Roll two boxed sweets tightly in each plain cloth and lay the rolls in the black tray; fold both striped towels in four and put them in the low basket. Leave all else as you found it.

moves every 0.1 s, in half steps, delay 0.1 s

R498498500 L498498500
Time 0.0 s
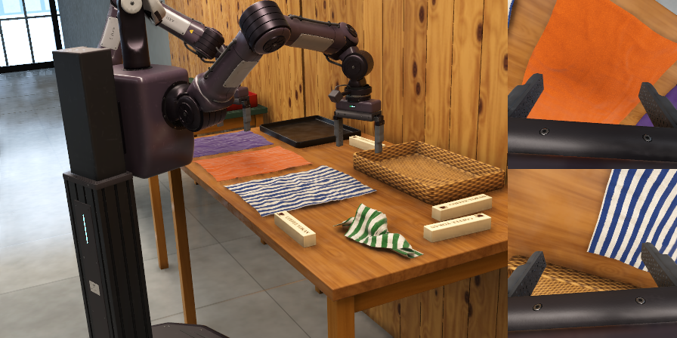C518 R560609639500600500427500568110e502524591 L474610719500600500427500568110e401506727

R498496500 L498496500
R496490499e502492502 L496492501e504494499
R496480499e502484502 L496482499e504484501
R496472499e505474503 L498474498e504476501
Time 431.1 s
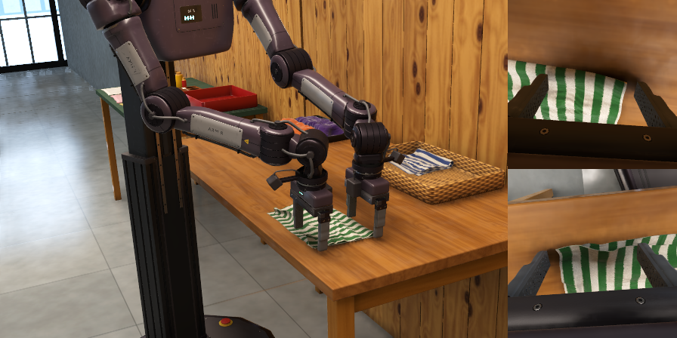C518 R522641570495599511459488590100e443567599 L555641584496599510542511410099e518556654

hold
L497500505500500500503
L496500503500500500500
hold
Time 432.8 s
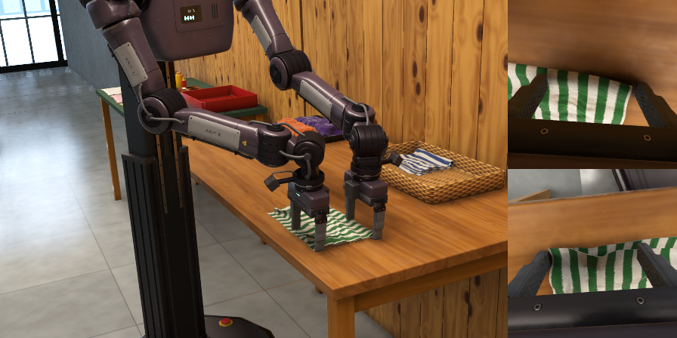C518 R521642574495599511459488590101e441568601 L554642585496600509542510410102e518557656

R493500516 L492500514
R492500514 L492500514
R494500511 L494500511
R495500507
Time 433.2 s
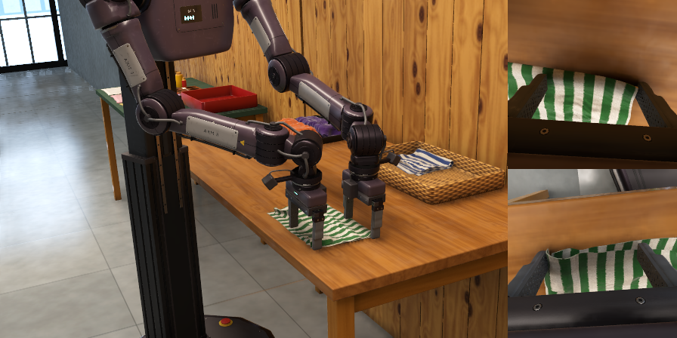C518 R519642576495599511459488590101e439569602 L553642587496600509542509410102e517559658

hold
hold
R498500502
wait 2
R497500507 L497500507
R496500509
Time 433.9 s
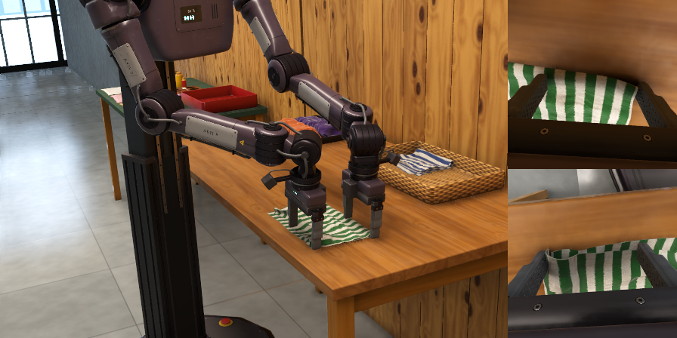C518 R519642577495599511459488590101e439569603 L553642587496600509542510410102e516559658

R496500509 L496500509
R495500507
R495498507 L496498509
L496496509
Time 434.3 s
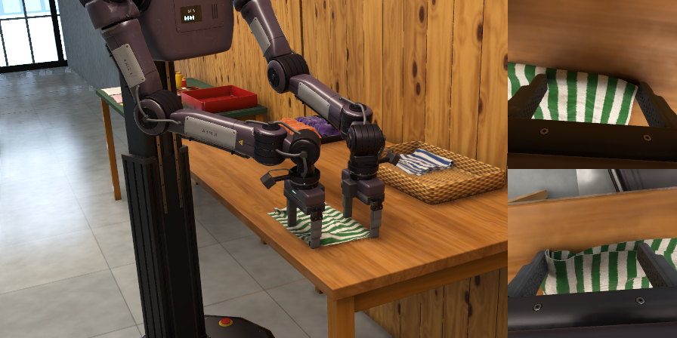C518 R518642578495599511459488590101e438569603 L553642588496600509542510410101e516560659

R499494504 L497494507
R499492504 L497492505
R497494505 L496492503
R497494505 L497494505
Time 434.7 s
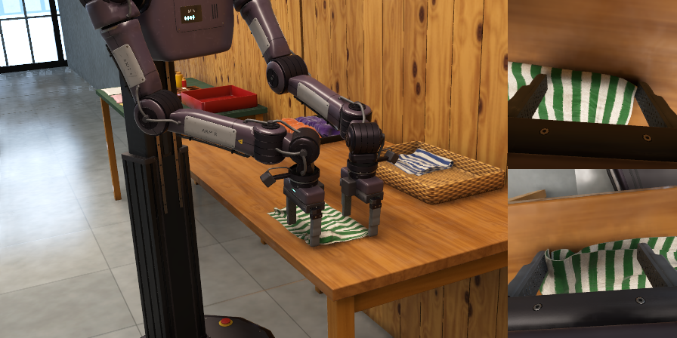C518 R518641579495599511459488590100e438570604 L552641589496599509542510410101e515561660

R497494505 L497492505
R497492505 L497492507
R497494505 L497494507
R497494505 L495494507
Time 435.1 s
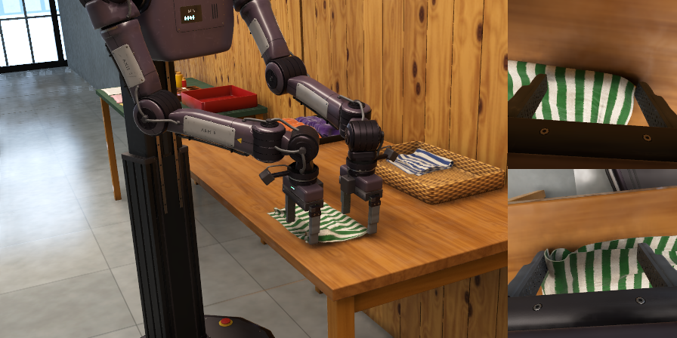C518 R518640580495599511459488590100e437570605 L552640590496599510542511410101e515561661

R495494505 L495494507
R497494505 L497494505
hold
hold
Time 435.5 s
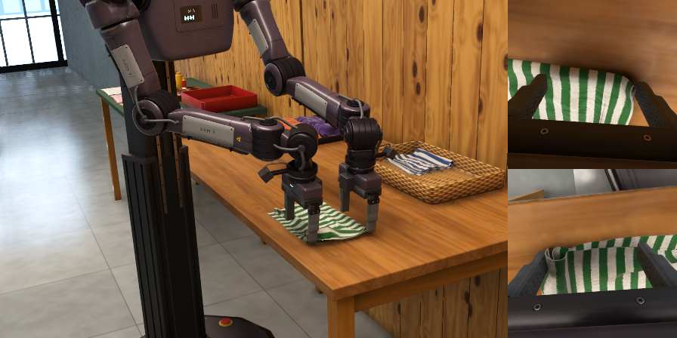C518 R517639581495599511459488590100e437570606 L552639591496599510542510410101e514562662

hold
L498498502
R498498500500500500494 L498498502500500500493
hold
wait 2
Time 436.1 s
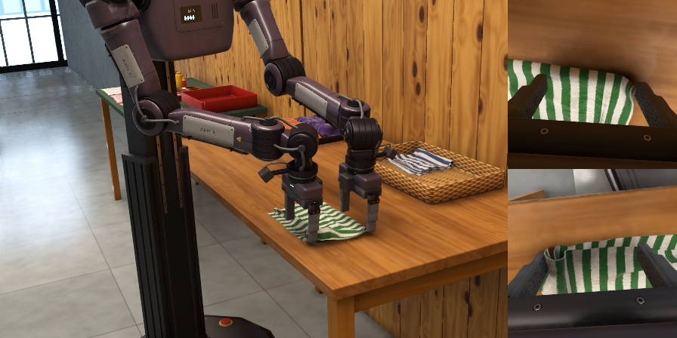C518 R517639581495599511459487590100e437570606 L552639591496599510542511410101e514562662

hold
hold
R498498500500500500494 L498498500500500500494
L498500498
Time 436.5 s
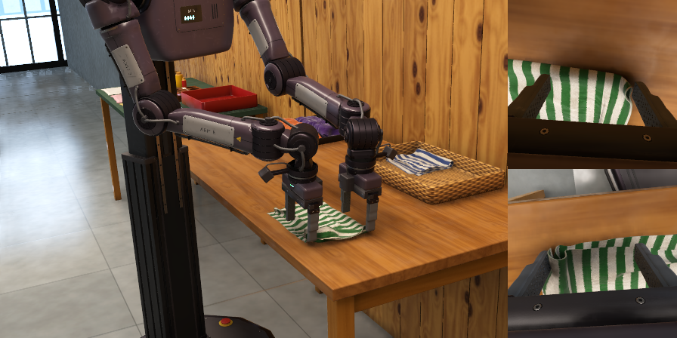C518 R517639581495599511459487590089e437570606 L552639591496599510542511410089e514562662

R500498498500500500494 L500500498500500500494
R501498496 L501498496
R501498496500500500494 L501498496500500500494
R501498496 L501500496
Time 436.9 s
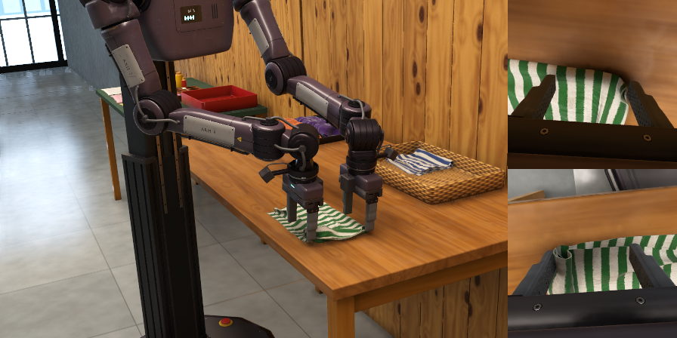C518 R518639580495599512459487590077e437570605 L552639590495599510542511410077e514562661

R499498496500500498494 L500500498500500500494
R499498496 L500498498
R499500496498500500494 L499498496500500498494
R501498496 L501500496
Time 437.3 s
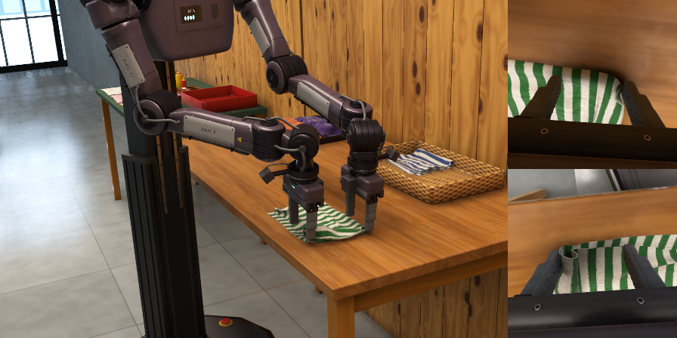C518 R518639579495599511459488590065e437570605 L552640589495599510542511410065e515561660

R501498496500500500494 L501500496498500500495
L501498496
R500498498500500500494 L500500498500500500494
R501498496 L500500498
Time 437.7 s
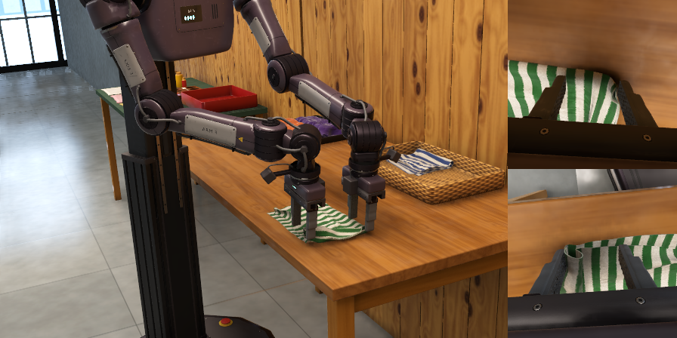C518 R519639578495599511459488590053e438569604 L553640587495599509542510410054e516560659

R501498496500500500495 L499498496500500500494
R501498496 L501498496
R501500496500500500494 L501498496500500500494
R501500496 L499498496
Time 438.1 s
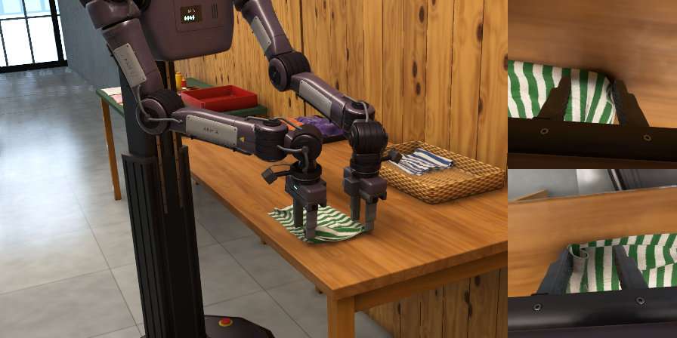C518 R519639576495599511459488590042e439569603 L554640586495599510542511410042e517558657

R501500496500500500494 L499498496500500500494
R501498496 L501498496
R501498496500500498494 L502498498500500500494
R499500494 L502498498
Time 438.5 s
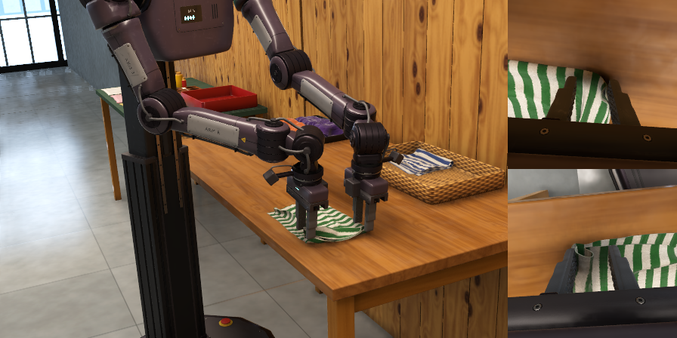C518 R520639575495599511459487590036e440569602 L554640585495599510542511410035e518557655

R499500494500500500494 L501498496500500498494
R501498496 L501498496
R501498496498500500494 L499498496498500500494
R501500496 L500500498498500500500
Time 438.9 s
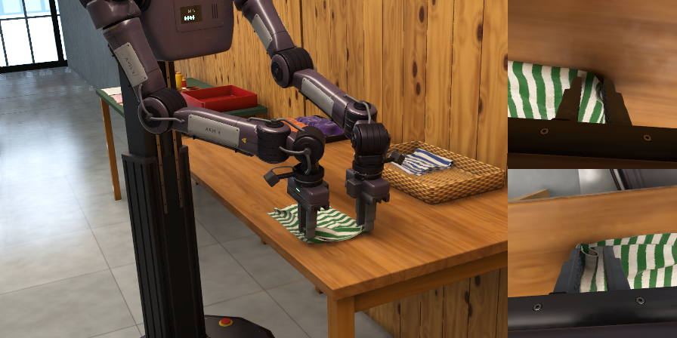C518 R521639574495599511459488590018e441568602 L555641584496599509542510410018e519555654

R501500496496500499494 L500500498498500498494
R501500496495500497500 L501498496496500499500
R499500496495500497496 L501498496496500499496
R501498496 L501498496497500496500
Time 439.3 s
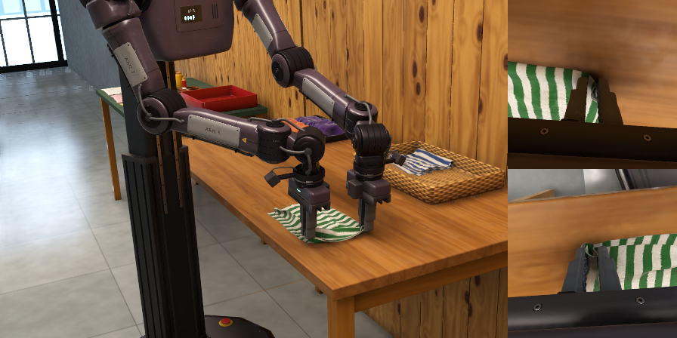C518 R521639572496600508459491591010e440568601 L555641582496600507542508410006e519555654

R501498496496500499497 L500498498497500496497
R501500496495500497500 L502498498496500499500
R499500496495500497500 L502498498496500499500
R499498496496500499500 L500498498496500499500
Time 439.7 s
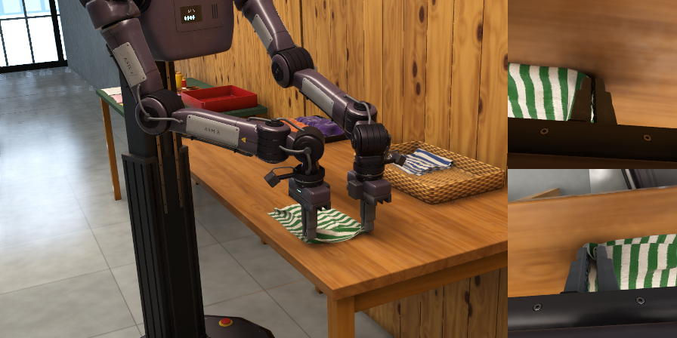C518 R522640571498600505459494591009e440568600 L556641581498600505542505409003e519555654

R500498498496500499497 L498498500496500499500
R500498500496500499504 L498498502498500498504
R498500502496500499504 L498498502498500498500
hold
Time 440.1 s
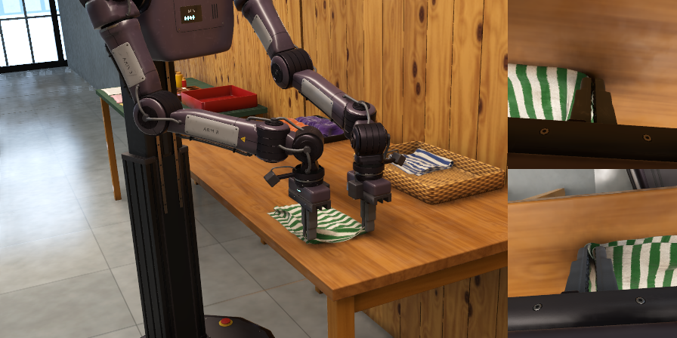C518 R522639571499600502458498591007e439569599 L556641581499600502542503409003e519556655

R498498500
hold
hold
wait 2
R497490505498500498500 L497488505498500498500
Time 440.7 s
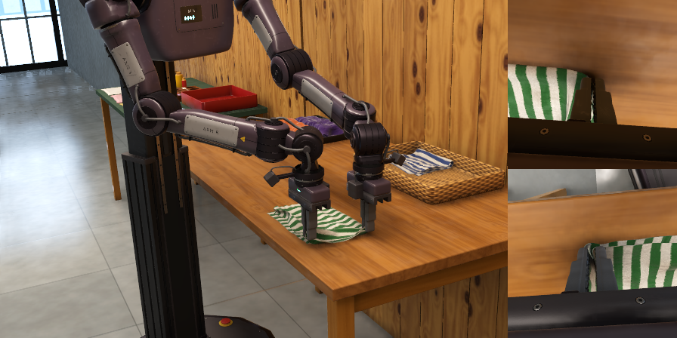C518 R522640571499600502459498591007e438569599 L556641581499600502542502409003e518557656

R496480509495500497500 L494478509495500497500
R494476511493498497500 L492472514493500497500
R492474514493498497500 L493468516491500498500
R494472513493500497500 L493466516491500498500
